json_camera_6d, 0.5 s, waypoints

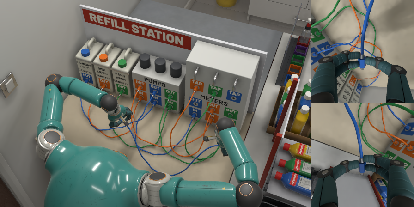R 291 181 1694, 10 40 91, -17 -90 41, 8, tips 0 -14 129, 12 9 131, -12 12 131. L -155 83 1831, 17 37 92, -77 63 -11, 8, tips 0 13 130, 12 -11 130, -12 -13 131. Base. Camera 1623, -3 -64 -77
{"right": {"position": [0.291, 0.181, 1.694], "rotation": [-0.981, 0.195, 0.018, -0.171, -0.895, 0.412], "gripper": 0.008, "thumb": [0.000, -0.014, 0.129], "index": [0.012, 0.009, 0.131], "middle": [-0.012, 0.012, 0.131]}, "left": {"position": [-0.155, 0.083, 1.831], "rotation": [0.618, 0.685, -0.386, -0.768, 0.630, -0.110], "gripper": 0.008, "thumb": [0.000, 0.013, 0.130], "index": [0.012, -0.011, 0.130], "middle": [-0.012, -0.013, 0.131]}, "base": [0.000, 0.000, 0.000]}

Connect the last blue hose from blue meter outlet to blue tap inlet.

{"right": {"position": [0.292, 0.182, 1.694], "rotation": [-0.981, 0.194, 0.017, -0.170, -0.895, 0.412], "gripper": 0.000, "thumb": [0.000, 0.006, 0.115], "index": [0.012, -0.009, 0.119], "middle": [-0.012, -0.007, 0.120]}, "left": {"position": [-0.154, 0.084, 1.831], "rotation": [0.618, 0.684, -0.388, -0.768, 0.630, -0.112], "gripper": 0.000, "thumb": [0.000, -0.007, 0.115], "index": [0.012, 0.005, 0.120], "middle": [-0.012, 0.006, 0.120]}, "base": [0.029, 0.046, 0.000]}
